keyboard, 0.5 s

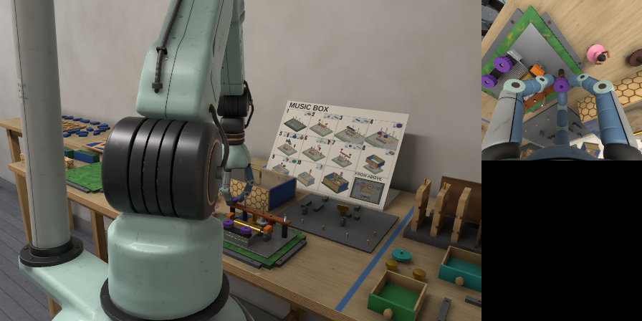R -18 388 905, 0 100 0, 29 0 96, 26, tips 0 -23 145, 17 10 146, -17 11 146. Base. Camera 466, 0 30 95, 100 -1 0

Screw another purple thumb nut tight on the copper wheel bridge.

> r10 k3 q58 l2 z3 thumb 0 -1 1 index 4 2 0 middle -3 1 0
